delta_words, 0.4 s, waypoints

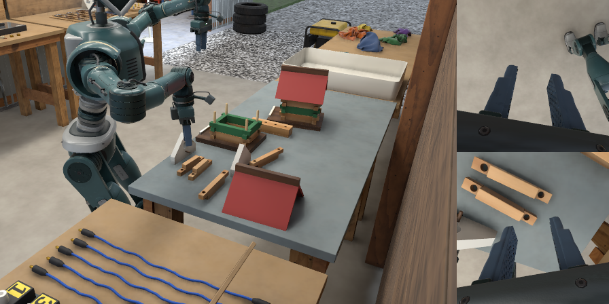R -112 603 1226, 9 99 -8, 21 -10 -97, 38. L -105 453 1853, -1 100 0, -45 0 -89, 35. Base. Camera 736, 2 47 89, 100 -4 0

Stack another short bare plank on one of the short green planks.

R left 10 down 35 away 20 tipnear 5 ccw 41 tipleft 2 L right 1 away 1 tipaway 0 B500500500
